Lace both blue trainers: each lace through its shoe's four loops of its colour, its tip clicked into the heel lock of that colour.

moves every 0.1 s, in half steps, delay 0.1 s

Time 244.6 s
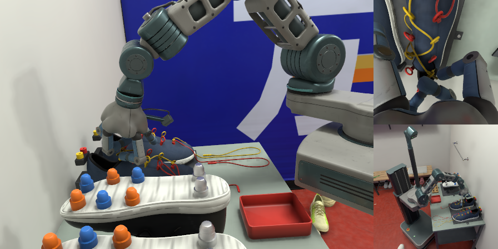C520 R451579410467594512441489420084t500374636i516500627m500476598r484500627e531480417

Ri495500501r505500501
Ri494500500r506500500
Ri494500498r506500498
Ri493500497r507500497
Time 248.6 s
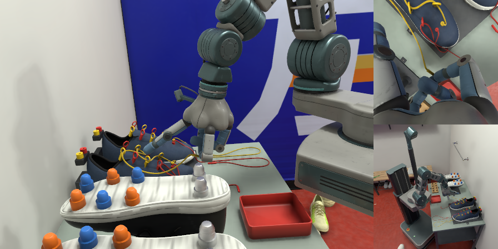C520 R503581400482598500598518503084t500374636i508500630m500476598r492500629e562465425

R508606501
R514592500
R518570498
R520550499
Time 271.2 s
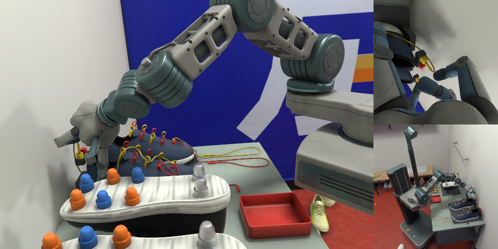C520 R426565414429553546458416534083t500374636i506500634m500477598r438500658e526496400

R509464505481492475500
R510470503483492478500
R508478503488494482500
R504488501493496489500
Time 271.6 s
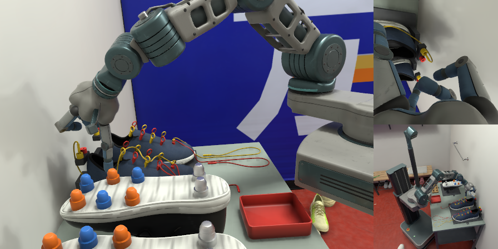C520 R429558414437569535444428541083t500374636i506500634m500477598r438500658e530487409

R500496500
hold
hold
Rt500517514i510500495m500510510r519500492
Rt500558530i513500492m500534524r540500470
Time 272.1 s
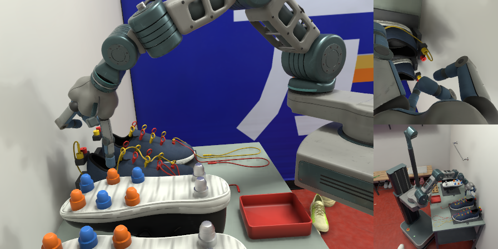C520 R429558414439572533441431542083t500374636i506500634m500477598r438500658e530485410

Rt500599527m500539526
Rt500603507m500530515
Rt500567494i504500497m500515504
Rt500531491r503500495
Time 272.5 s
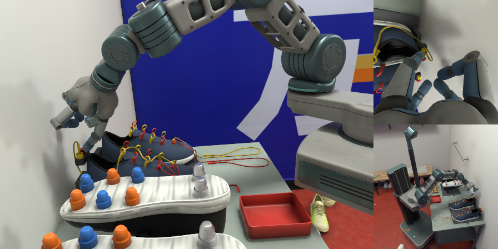C520 R429558414439572533441431542025t500467668i518500626m500511623r476500631e530485410

Rt500511495i502500499m500506501r502500496
hold
hold
Rt500492501m500495502
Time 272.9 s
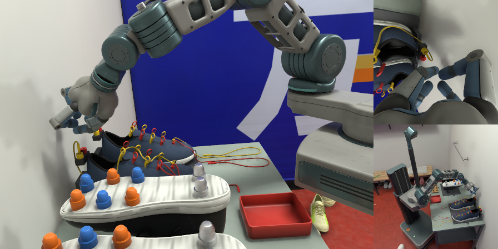C520 R429558414439572533441431542001t500499658i520500624m500519624r479500625e530485410

Rm500495502
Rt500492500m500495502
Rt500474508m500495502
Rt500473508m500495501
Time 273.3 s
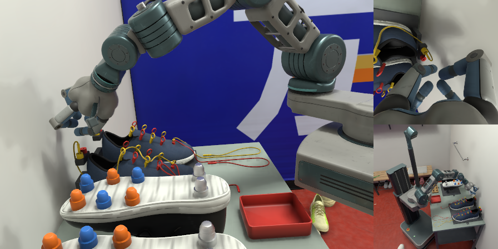C520 R429558414439572533441431542005t500492659i521500625m500516626r479500625e530485410

Rt500473507m500495501
Rt500472503m500494500
Rt500472501m500494499
Rt500472499m500494498
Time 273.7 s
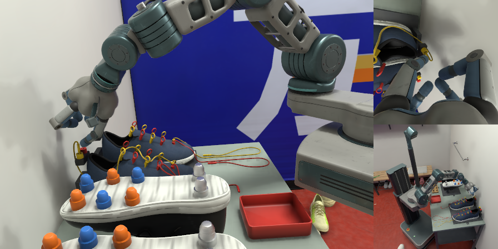C520 R429558414439572533441431542033t500458668i521500625m500510627r479500625e530485410

Rt500472496m500493497
Rt500476495m500493496
Rt500483495m500493496
Rt500492497m500495500
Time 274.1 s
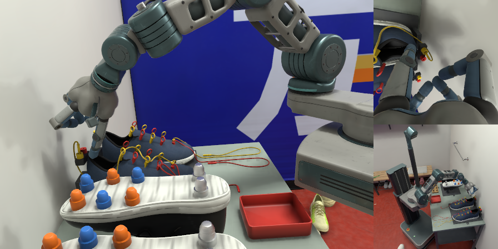C520 R429558414439572533441431542062t500421665i521500625m500502624r479500625e530485410

Rt500492496m500494498
Rt500487494m500493494
Rt500484492m500493492
Rt500483490m500494492
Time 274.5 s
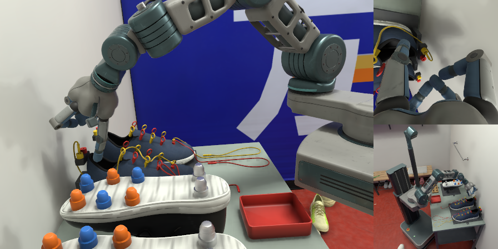C520 R429558414439572533441431542068t500408659i521500625m500495621r479500625e530485410

Rt500485490m500494493
Rt500484489m500494494
Rt500482486m500494494
Rt500486488m500495494
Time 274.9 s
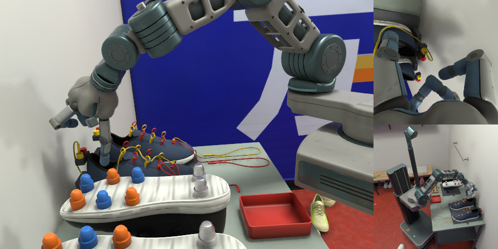C520 R429558414439572533441431542081t500388647i521500625m500487613r479500625e530485410

Rt500492493m500495493
Rm500495493
Rm500495493
Rm500495493
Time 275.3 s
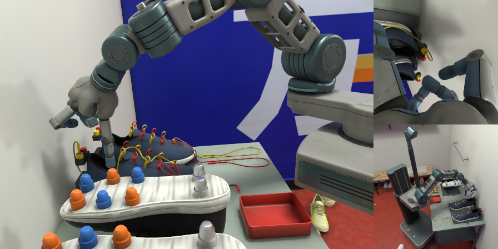C520 R429558414439572533441431542089t500374636i521500625m500481605r479500625e530485410

Rt500501501
Rt500501500
hold
Rt500499499
